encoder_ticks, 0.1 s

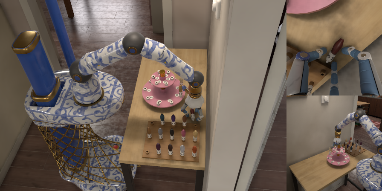R joints 5 50 5 84 -5 46 -6, 601 -10 838, 0 1 -100, 99 14 0, 46, tips 0 -31 147, 27 16 147, -27 16 147. Torso joints 540. Base. Camera 601 -1028 2070, -16 67 -73, 99 15 -9
2101,2621,2108,3000,1989,2573,1984,46,0,-31,147,27,16,147,-27,16,147,540,0,0,2048

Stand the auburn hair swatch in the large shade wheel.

2100,2623,2108,3002,1989,2568,1985,46,0,-31,147,27,15,147,-27,16,147,540,0,0,2048
